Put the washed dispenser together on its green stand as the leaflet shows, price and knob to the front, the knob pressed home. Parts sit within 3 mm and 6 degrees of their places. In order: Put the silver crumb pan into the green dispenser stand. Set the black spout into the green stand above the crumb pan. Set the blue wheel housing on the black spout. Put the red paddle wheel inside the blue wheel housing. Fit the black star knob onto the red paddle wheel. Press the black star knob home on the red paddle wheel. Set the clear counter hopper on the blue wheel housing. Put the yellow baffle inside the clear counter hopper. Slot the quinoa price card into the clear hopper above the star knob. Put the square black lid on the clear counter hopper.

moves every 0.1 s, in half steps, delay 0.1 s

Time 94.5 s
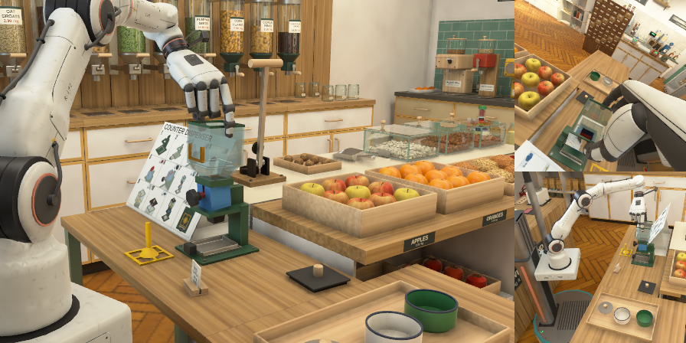C513 R474549578514599510562499422063t523510677i521625678m509564589r485561579l468559572e424488492

R500506498500508500500
R500500496502510500500
R500498496502512500500
R500498496500510500500
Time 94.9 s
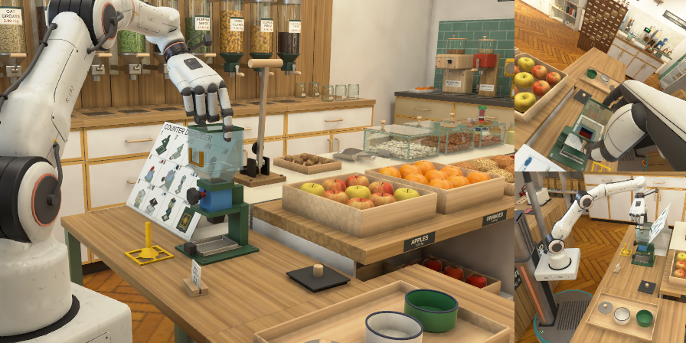C513 R474551578515599509557499418063t523510677i521625678m509564589r485561579l468559572e425490494

hold
hold
R502500496500496500500t500527498r500501500
R500500496500492500500
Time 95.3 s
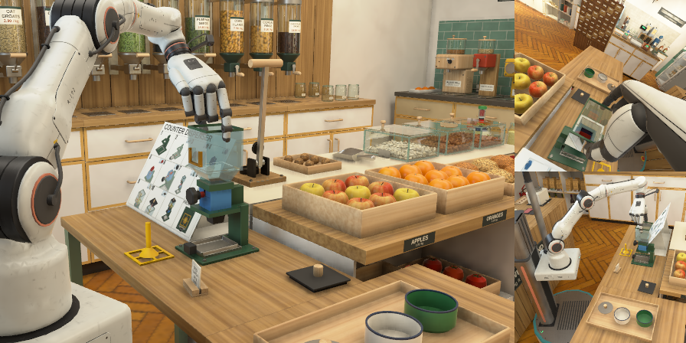C513 R474551578515599509554499416063t522510677i521625678m509564589r485561579l468559572e425491496

R500500496500492500500
R500500496500494500500
hold
hold
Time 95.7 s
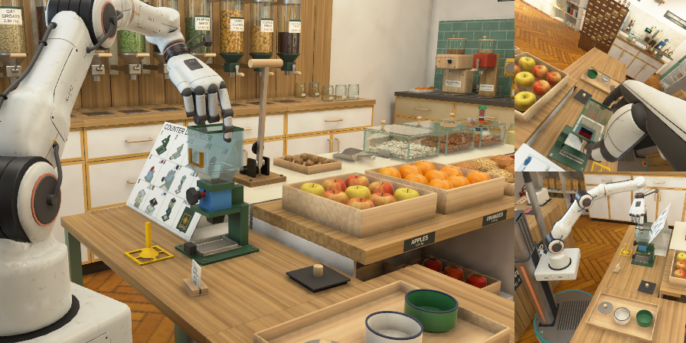C513 R474551578514599509558499419063t522510677i521625678m509564589r485561579l468559572e424489494

Rt500521499i501480500
Rt500507500i500493500
Rt500499500i500501500
Rt500499500i500501500
Rt500498500i500501500
R500496498t500498500i500502500
R500492498t500493500i500506500m500499503r500499502l500499502
R500486496t500492500i501507500m500499508
R502478496i501504500m500499508r500497508l501497507
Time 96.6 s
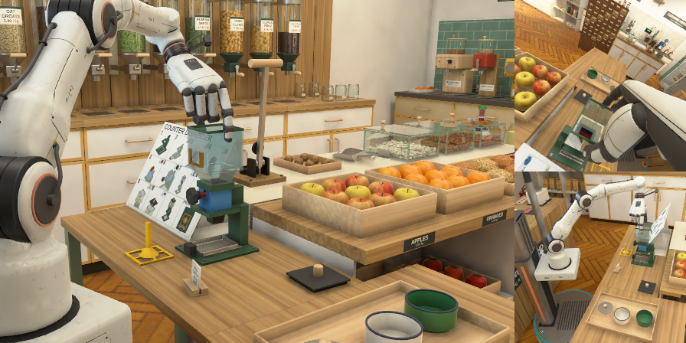C513 R474551578514599509558499419070t522505677i521630678m509564589r485561580l468559572e424489494

R502470498t499498500i501500500m500500509r500498505l501499504
R500468498i500499500m500499508r500498509l502498507
R500470496m500499507r500499507l501499506
R500476496r500499506l501499506
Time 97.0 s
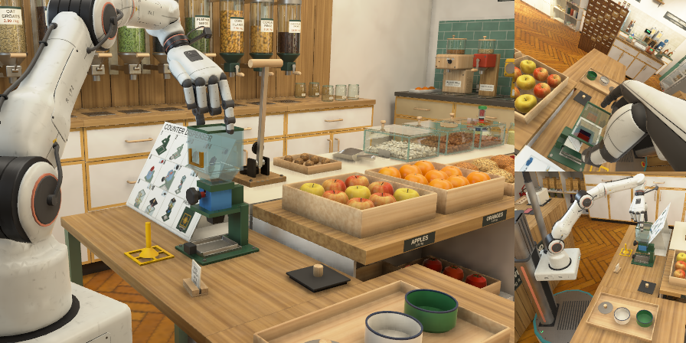C513 R474545578514599509559499419077t521499677i522633678m509562601r486558587l469556579e425490494

R502482496
hold
hold
R500498498
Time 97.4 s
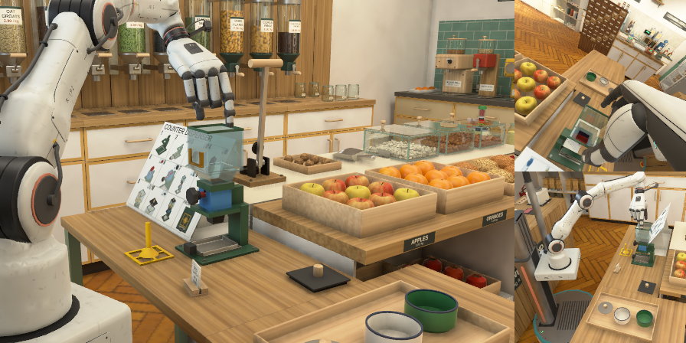C513 R474542578514599509559499419077t521499677i522633678m509562605r486557593l469555585e425490494

hold
R498496496t500503500i499497500
R493490491t500508500i499492500
R485480485500498500500t500512500i500488500
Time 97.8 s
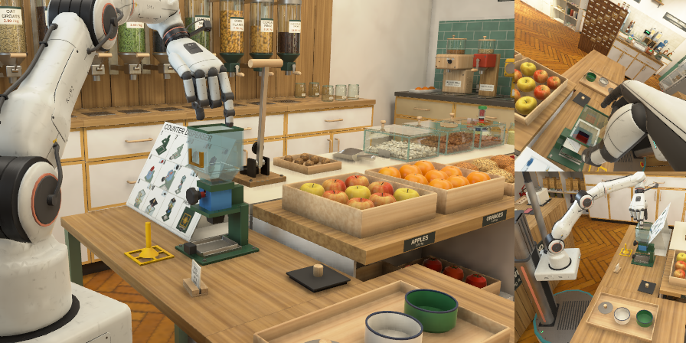C513 R474542578514599509559499419075t521500677i521632678m509562605r486557593l469555585e425490494

R468470475500496500500t500512500i500489500
R453466466500494500500t500511500i500489500
R437476461500486500500t500510500i500488500
R427494458498478502500t500510500i500488500
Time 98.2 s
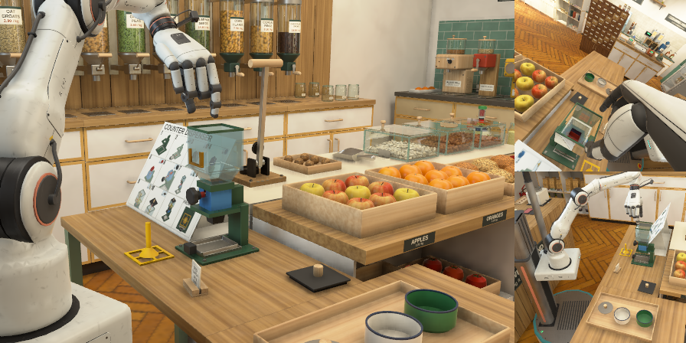C513 R466535573514598510562499421051t521516677i521616678m509562605r486557593l470555585e421484488

R423524463496472502500t500510500i500489500
R428550472494468503500t500509500i500495500
R437572481494466503500t500500499i500497500
R447582486494468503500t500508499i501488498m500500498r500501498l501501498
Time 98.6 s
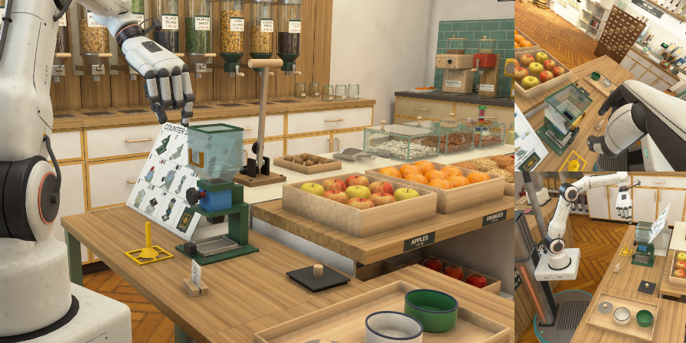C513 R450543566511599510578498437034t521528677i521604678m509562605r486557593l470555585e415474475

R453592490494468505500t500503500i500498500m500500501r500500501l501500500
R460594495494468505500t501507500i501494499m500500499r500500499l500500499
R468598499494470505500t500499501i500505501m500500501r500500501l500500501
R472598502494470505500
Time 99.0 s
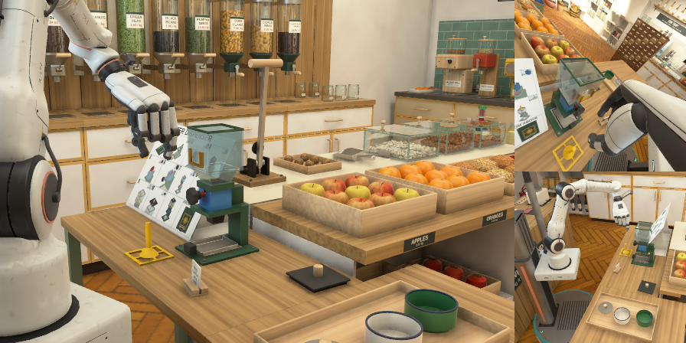C513 R440564564506600506591497458026t522533676i522598677m509561604r486557593l470556584e411472471

R478598504494472505500r500500501
R482598504496474506500t500499500i499501500
R487588507496476504500
R492574505496480504500
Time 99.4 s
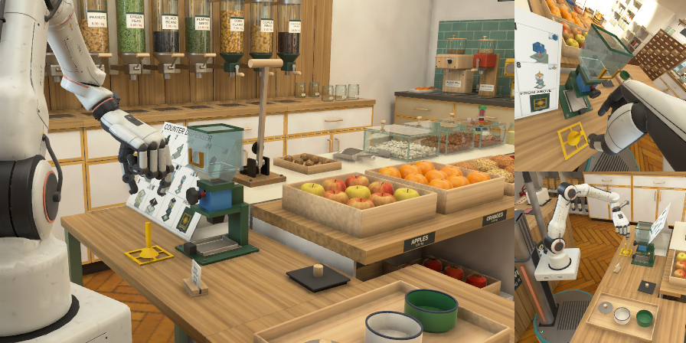C513 R434586565502600502597499478030t521531677i522602678m509561605r486557594l470556585e410474475

R496554504498486504500
R500532502500492502500
R502514500
hold
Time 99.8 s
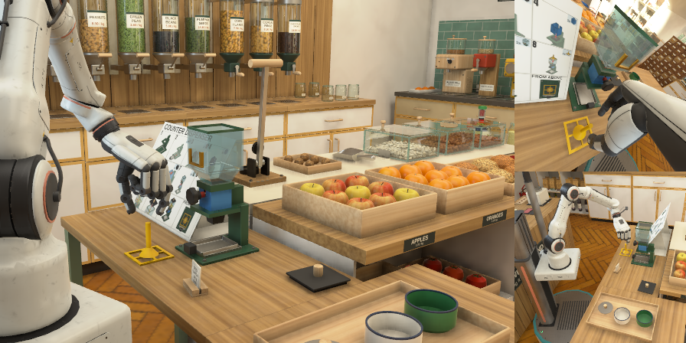C513 R433597566500600499599500487030t521530677i521602678m509561605r486557594l470556585e409477479

hold
hold
hold
R502504498t500504500i500497500
R502512500t500506500i500495500
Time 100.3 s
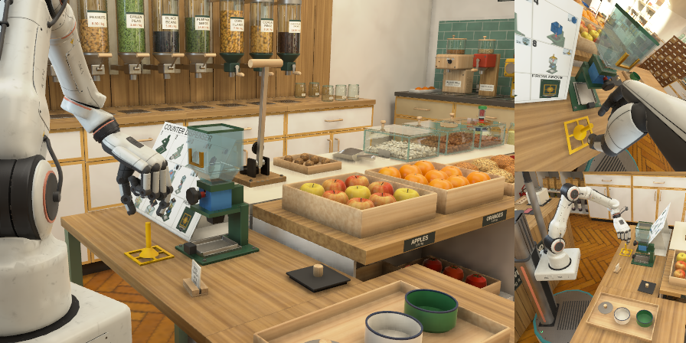C513 R433597566500600500599500487030t521531677i521602678m509561605r486557594l470556585e409477479

R502520500t500506500i500495500
R502526500t500505500i500494500
R502528498t500504500i500494500
R502528498t500504500i500494500
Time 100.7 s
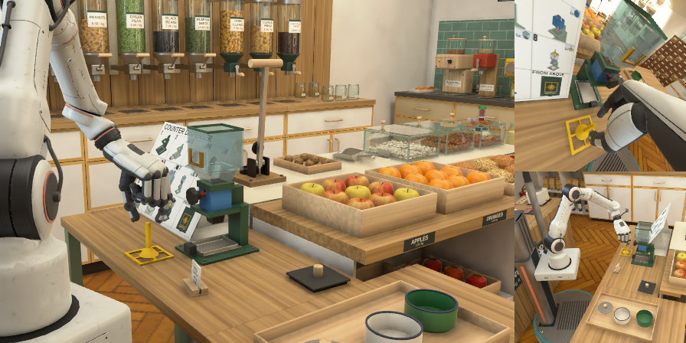C513 R434602567500600499599500487019t522538677i522596678m509561605r486557594l470556585e409479482

R502520498t500505500i500494500
R500510498t499505500i500494500
R500504498t499505500i500494500
Rt500505500i501494500
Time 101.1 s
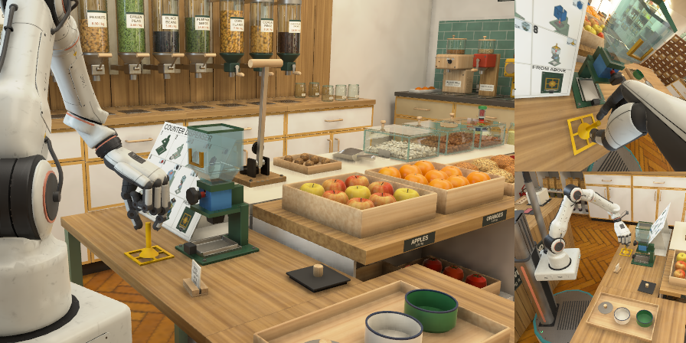C513 R434606567500600500599500487010t521544677i522588679m509561605r486557594l470556585e409480484

Rt500505500i501494500
Rt500505500i501494500
Rt500505500i500494500
Rt500505500
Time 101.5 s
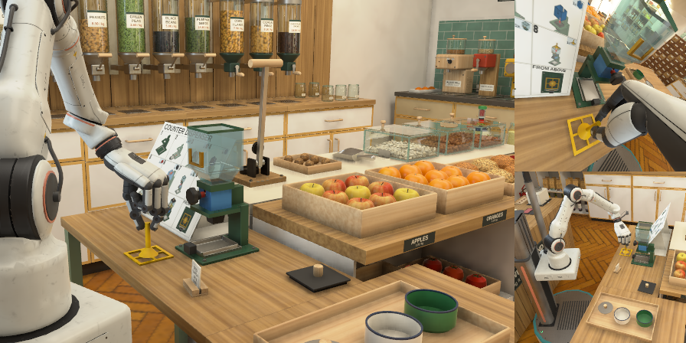C513 R434606567500600500599500487001t521549677i523582679m509561605r486557594l470556585e409480484

Rt501505498i501494498r500500499l500500499
Rt501511496i502488495m500500496r500500496l501500496
R500498498t502515494i503484493
R500490498i502485495m500500495r500500496l501501496
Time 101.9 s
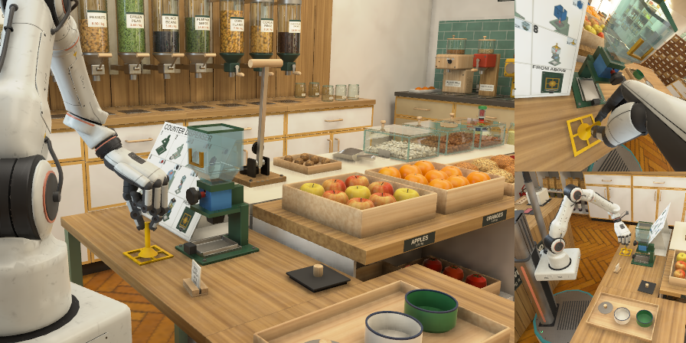C513 R434606567500600500599500487000t521550677i523579678m509562603r486557591l470556582e409480484

R500480496t501516495m500500495r500500496l501501496
R497460494r500501496
R493442491m500500496r500501496l500501497
R491418487500500502500t502515496i503484494m500500496r500501496l500501497
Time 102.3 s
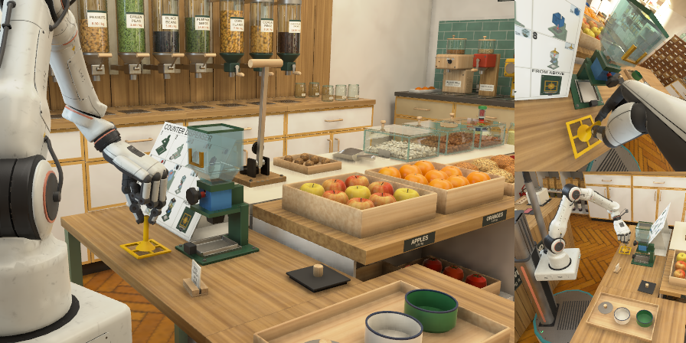C513 R433601566500600500599500487000t521551676i523580679m509562597r486557586l470557578e409479482

R491402483
R493392483500500502500m500500496r500501496l500501497
R495390486500500504500
R501388486500500504500m500501497r499502498l500501498
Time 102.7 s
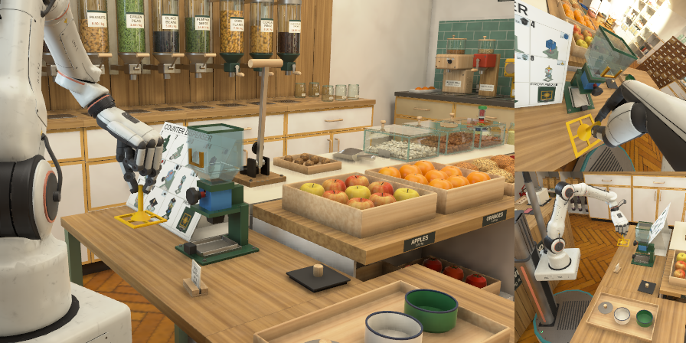C513 R431579564499600500599501487000t521551677i523579678m509562592r486558581l469558574e409472471

R507386487500502504500
R513386491500502506500m500502498r499502499
R519388494
R526388496500500506500
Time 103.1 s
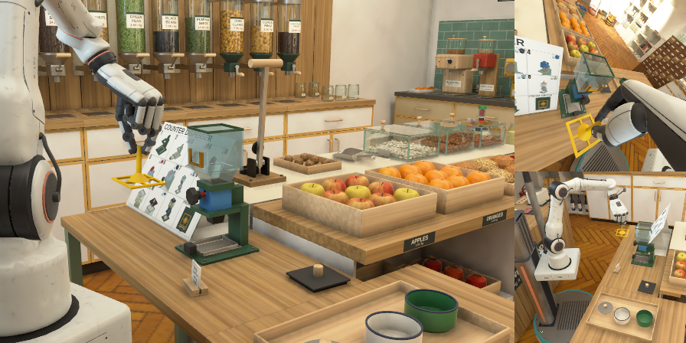C513 R433555562495600501599505486000t521551677i523579678m509564590r486560580l469559573e411468461

R532392501500500506500
R542394503500502506500
R549398508500502506500
R561406513500500506500
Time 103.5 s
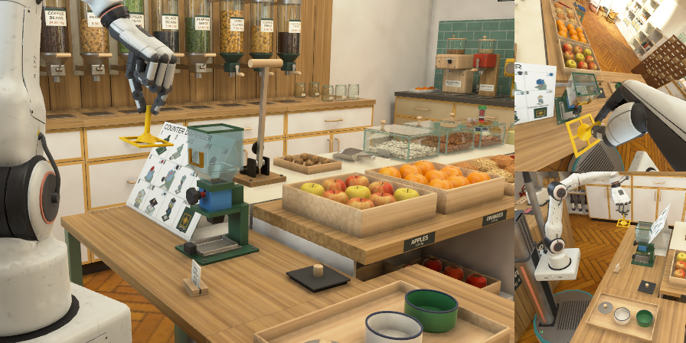C513 R440532562490600501598510486000t521551677i523579678m509564589r485561580l469559573e413467458

R571416518500500506500
R582430523501502506500
R588450527502502504500
R594476534502502502500
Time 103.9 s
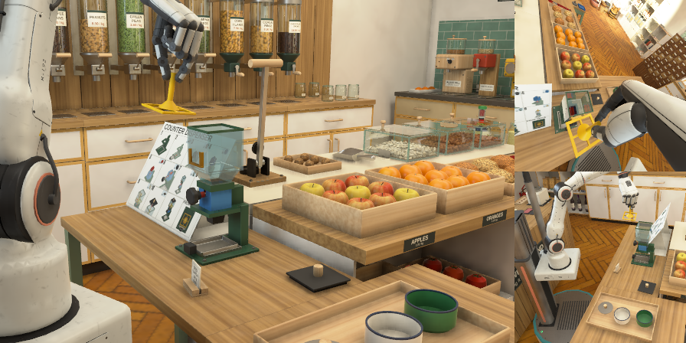C513 R455515567485599502598515485000t521551677i523579678m509564589r485561580l469559573e417469465

R593502536502502502500t504515495i502486495r500501499
R584524533502502502500
R566536528
R543534520
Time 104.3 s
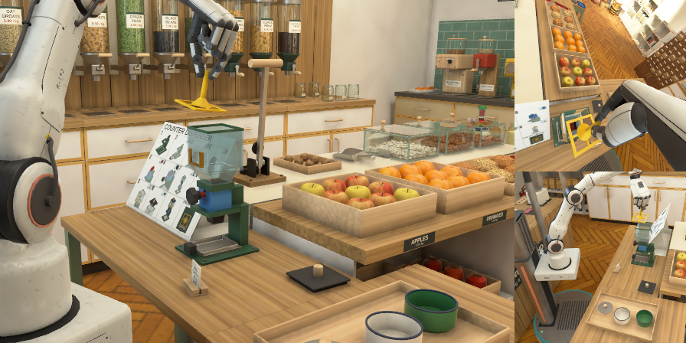C513 R473516575483598502597517484000t522551676i523579678m509564589r486561579l469559572e425476477

R525524512
R512514503
hold
R502498498502500500500
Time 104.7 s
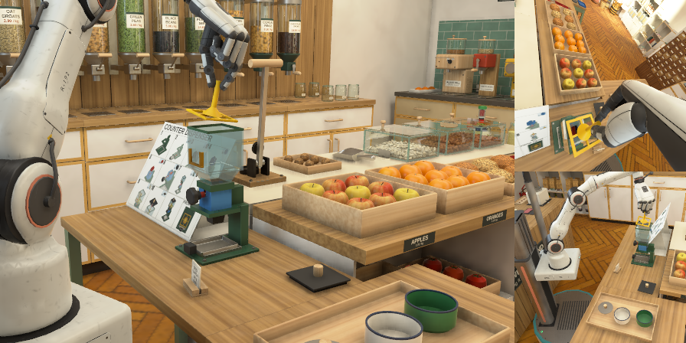C513 R477521577483599502597517484000t522551676i523579678m509564589r486561579l469559572e428479480

hold
hold
R500500496
R498502496500502498500
